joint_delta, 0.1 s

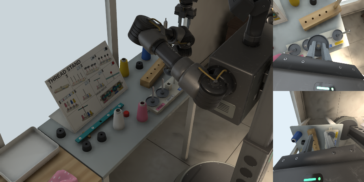R joints 120 37 -127 96 -70 21 -135, 550 -341 253, 0 0 -100, -99 -17 0, 38. L joints 104 -7 -110 118 -65 -26 1, 439 -61 175, 40 -25 -88, -52 -85 0, 20. Torso joints 733. Camera -302 1138 1309, 46 -57 -68, -78 -63 0

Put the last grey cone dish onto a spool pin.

L499489501488496504507494
